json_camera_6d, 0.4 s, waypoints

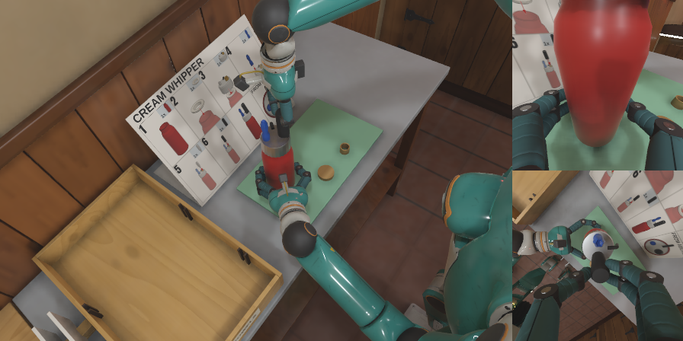R 55 -115 803, 11 50 86, -23 -83 51, 17, tips 0 -16 145, 12 19 146, -12 18 146. L 60 1 977, -12 -60 79, 98 -21 -1, 69, tips 0 43 145, 12 -43 146, -12 -44 146. Base. Camera 892, -12 -53 -84
{"right": {"position": [0.055, -0.115, 0.803], "rotation": [-0.967, 0.255, -0.025, -0.231, -0.825, 0.515], "gripper": 0.017, "thumb": [0.000, -0.016, 0.145], "index": [0.012, 0.019, 0.146], "middle": [-0.012, 0.018, 0.146]}, "left": {"position": [0.060, 0.001, 0.977], "rotation": [-0.175, -0.774, -0.608, 0.977, -0.213, -0.009], "gripper": 0.069, "thumb": [0.000, 0.043, 0.145], "index": [0.012, -0.043, 0.146], "middle": [-0.012, -0.044, 0.146]}, "base": [0.000, 0.000, 0.000]}

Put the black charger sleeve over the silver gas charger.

{"right": {"position": [0.052, -0.114, 0.805], "rotation": [-0.759, -0.497, 0.421, 0.635, -0.706, 0.312], "gripper": 0.002, "thumb": [0.000, 0.000, 0.138], "index": [0.012, 0.005, 0.141], "middle": [-0.012, 0.007, 0.142]}, "left": {"position": [0.060, 0.001, 0.977], "rotation": [-0.176, -0.774, -0.608, 0.977, -0.215, -0.010], "gripper": 0.054, "thumb": [0.000, 0.011, 0.138], "index": [0.012, -0.017, 0.142], "middle": [-0.012, -0.018, 0.141]}, "base": [0.000, 0.000, 0.000]}
